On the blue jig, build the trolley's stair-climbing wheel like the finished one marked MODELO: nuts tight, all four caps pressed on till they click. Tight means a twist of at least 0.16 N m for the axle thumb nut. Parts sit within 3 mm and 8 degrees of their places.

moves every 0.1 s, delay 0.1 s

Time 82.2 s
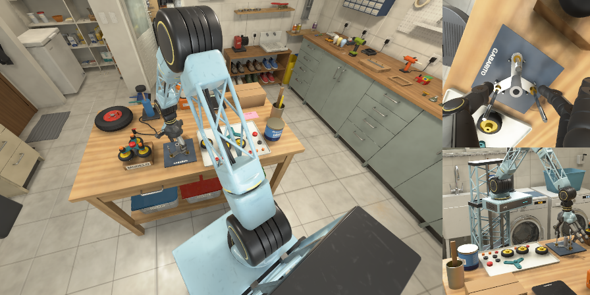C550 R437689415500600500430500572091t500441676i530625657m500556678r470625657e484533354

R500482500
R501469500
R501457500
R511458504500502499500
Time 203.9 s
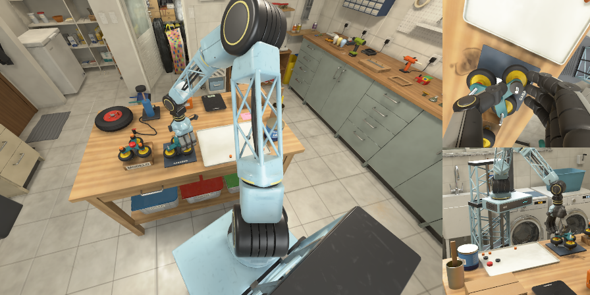C550 R450680411500600500556500417036t500470676i530528678m500529678r470529678e519531362

hold
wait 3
Rt500502500i500499500m500498500r500497500
Rt500505500i500496500m500495500r500494500
hold
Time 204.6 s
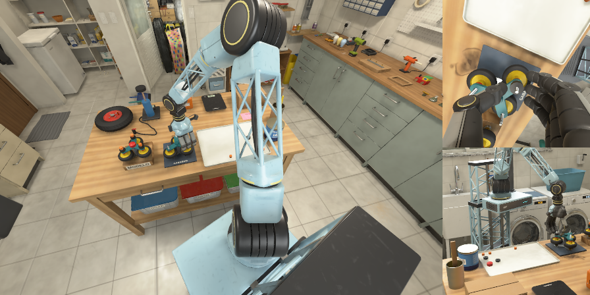C550 R451680411500600500556500417034t500470676i530528678m500528678r470528678e519531362

Rt500505500i500496500m500495500r500494500
Rt500505500i500496500m500495500r500495500
Ri500496500m500500499
Rt500501500i500501500m500499499r500499499
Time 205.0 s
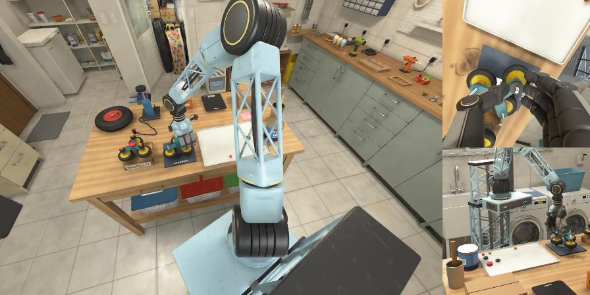C550 R451680411500600500556500417025t500476676i530523678m500524679r470521678e519531362

Rt500506498i500499500m500495499r500497499
R500500500500505500500t500511496i500496499m500491498r500494498
R500500500500523500500t500513495i500494498m500491498r500494498
R501500499500541500500m500490498r500495499
